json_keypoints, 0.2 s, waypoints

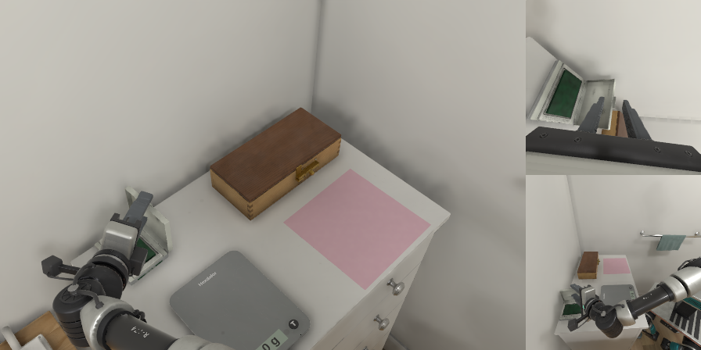R 517 622 114, 93 -4 -36, 33 -30 90, 43. Camera -47 371 874, 65 3 -76, 4 -100 0
{"arm": {"points": [404.8, 627.4, 157.0, 506.6, 631.4, 86.1, 527.2, 612.7, 142.6]}}

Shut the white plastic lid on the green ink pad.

{"arm": {"points": [418.4, 615.0, 189.8, 500.7, 636.6, 99.5, 533.5, 606.9, 144.3]}}
